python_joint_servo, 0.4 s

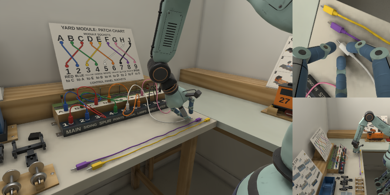R joints 4 38 117 -65 42 -26, 385 -182 30, -9 -61 -79, 11 78 -62, 21, tips 0 -18 147, 16 9 146, -16 9 147. Torso joints 271. Base. Camera -39 349 326, 76 -56 -33, -58 -81 4
arm.servo_j([0.063, 0.666, 2.036, -1.142, 0.735, -0.456])
arm.gripper.move(0.021)
arm.move_thumb(0.000, -0.018, 0.147)
arm.move_index(0.016, 0.009, 0.146)
arm.move_middle(-0.016, 0.009, 0.147)
torso.move(0.271)
base.move(0.000, 0.000, 0.000)

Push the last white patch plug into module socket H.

arm.servo_j([0.066, 0.704, 2.021, -1.159, 0.726, -0.430])
arm.gripper.move(0.014)
arm.move_thumb(0.000, -0.013, 0.147)
arm.move_index(0.012, 0.007, 0.146)
arm.move_middle(-0.011, 0.006, 0.147)
